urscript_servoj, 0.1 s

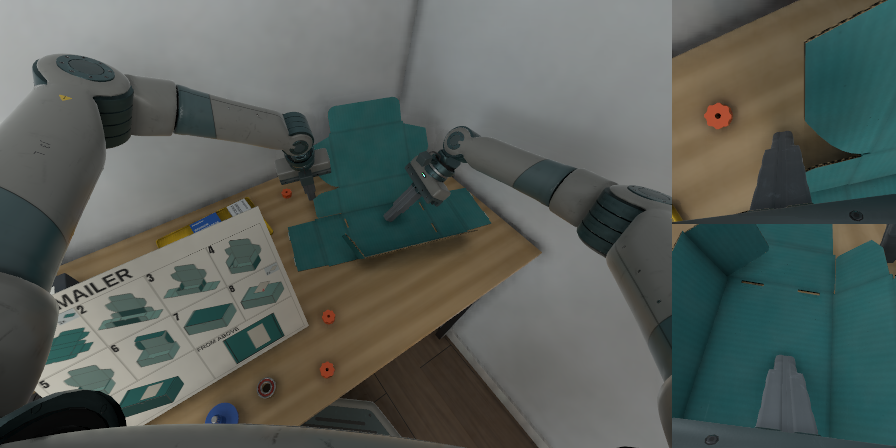R joints 66 27 -83 63 109 -70 -85, 659 -97 819, -21 54 -81, 93 37 0, 0. L joints 88 23 -118 83 79 -53 86, 709 130 829, 22 -4 -97, 31 -94 11, 0. Torso joints 762. Base. Head 5 53. Camera 127 6 1478, 60 5 -80, 9 -100 0
servoj([1.1460, 0.4742, -1.4425, 1.1057, 1.8980, -1.2300, -1.4912]) # right
rq_move(255) # right
servoj([1.5338, 0.4020, -2.0672, 1.4527, 1.3762, -0.9183, 1.5066]) # left
rq_move(255) # left
set_torso([0.762])
set_base([0.000, 0.000, 0.0000])
set_head([0.0889, 0.9266])

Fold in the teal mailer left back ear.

servoj([1.1341, 0.4642, -1.4515, 1.0922, 1.8852, -1.2182, -1.4963]) # right
servoj([1.5223, 0.4032, -2.0640, 1.5376, 1.2603, -0.8844, 1.6559]) # left
set_torso([0.761])
set_base([0.000, 0.000, 0.0003])
